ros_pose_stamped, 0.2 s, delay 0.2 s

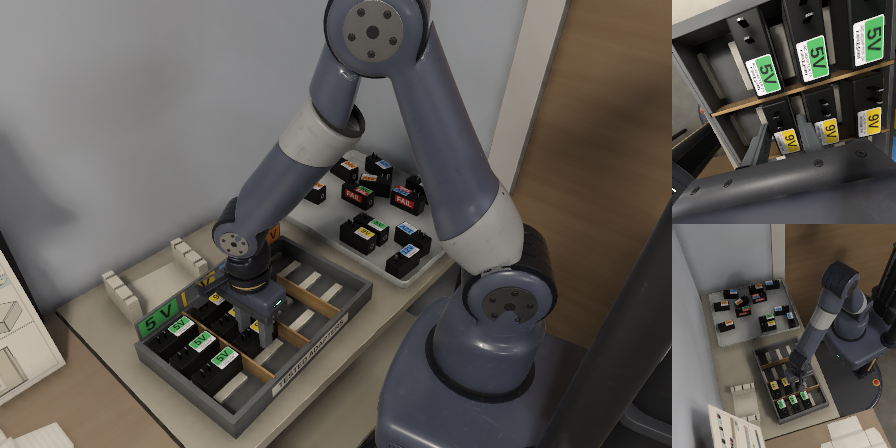R 404 103 46, -1 -1 -100, 99 -16 -1, 38. Base. Camera 53 535 705, 35 -71 -62, -89 -46 3
pose: {position: {x: 0.4043, y: 0.1033, z: 0.0458}, orientation: {x: -0.762, y: -0.648, z: 0.004, w: 0.000}}
gripper: {position: 0.0380}
base: {forward: 0.0000, left: 0.0000, turn_left: 0.000}

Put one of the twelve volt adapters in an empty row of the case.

pose: {position: {x: 0.3984, y: 0.0927, z: 0.0938}, orientation: {x: -0.765, y: -0.644, z: 0.004, w: 0.000}}
base: {forward: -0.0001, left: 0.0001, turn_left: 0.000}
